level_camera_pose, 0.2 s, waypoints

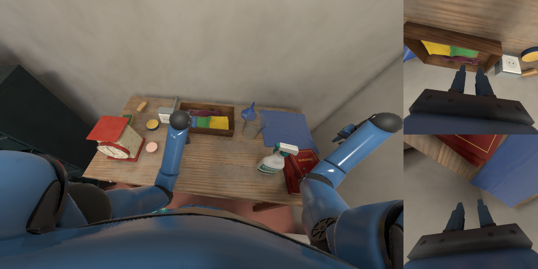R 688 577 339, 25 94 21, -62 -1 78, 32. L -63 558 454, 7 79 61, -99 0 12, 26. Base. Camera 747, 0 83 56, 100 0 0
R672644335525594521438499578032 L484639363507579561401500512026 B500500500

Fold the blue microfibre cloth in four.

R674654339519597515438500579032 L484640364
